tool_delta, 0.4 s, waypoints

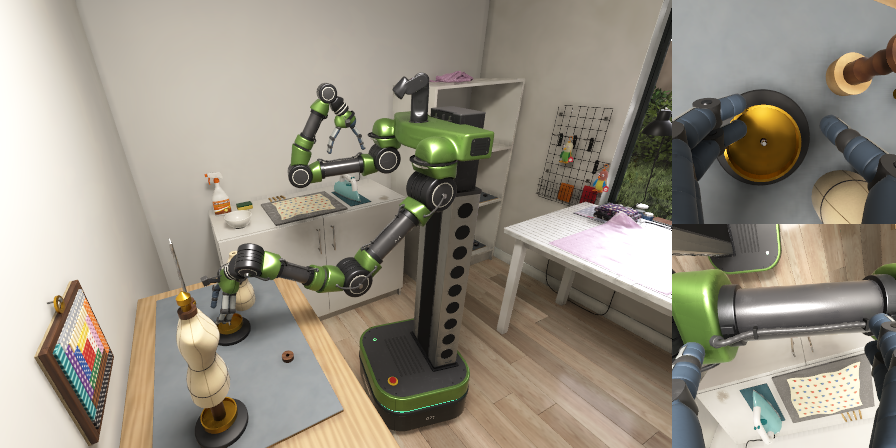R 28 316 1404, 0 100 0, -98 0 -21, 126, tips 0 -75 146, 12 74 147, -12 74 147. L -394 658 791, -43 89 -16, -55 -12 82, 58, tips 0 38 145, 12 -38 147, -12 -38 147. Base. Camera 1599, -2 43 90, 100 5 0

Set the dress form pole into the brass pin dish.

R500500500 L516511501472544539480t500483497i500515498m500515498 B500500500
